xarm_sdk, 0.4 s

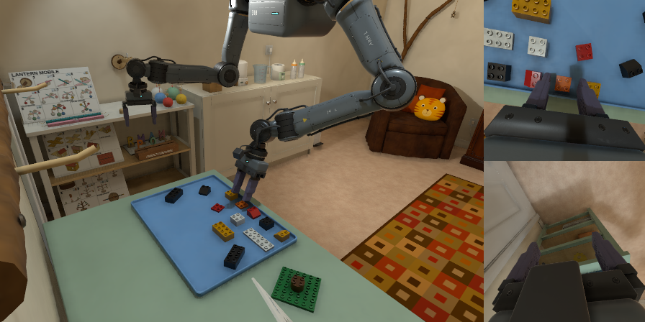R 497 -247 942, 5 5 -100, -100 2 -5, 94. L 291 248 836, 37 7 -93, 19 -98 0, 47. Base. Camera 670 964 1357, -42 -79 -45, -89 45 2
right.set_servo_cartesian([496.6, -247.4, 942.5, -177.2, 2.9, -91.0])
right.set_gripper_position(850)
left.set_servo_cartesian([291.0, 247.6, 835.7, 179.8, -22.3, 10.9])
left.set_gripper_position(424)
base.move(0.0, 0.0, 0.0)

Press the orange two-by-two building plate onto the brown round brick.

right.set_servo_cartesian([496.6, -247.4, 942.6, -177.1, 2.9, -91.0])
left.set_servo_cartesian([291.6, 246.8, 820.7, 179.8, -22.3, 11.5])
base.move(0.0, 0.2, 0.0)
